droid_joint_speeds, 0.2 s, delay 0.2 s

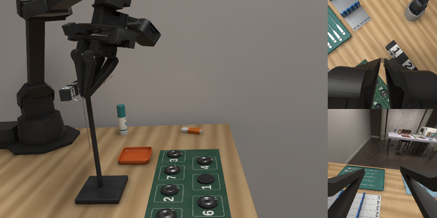R joints -43 -75 141 46 61 127, 250 -473 1112, 93 -1 -36, 4 -99 14, 66. L joints 46 25 53 21 101 95, 341 80 1042, -26 -24 -93, -70 71 1, 7. Camera 489 -405 1157, -5 95 -30, 100 4 -7

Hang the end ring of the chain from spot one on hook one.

[0.00, 0.00, 0.00, 0.00, 0.00, 0.00, 0.00, 0.00, -0.02, 0.04, 0.00, -0.02, -0.01, 0.97]
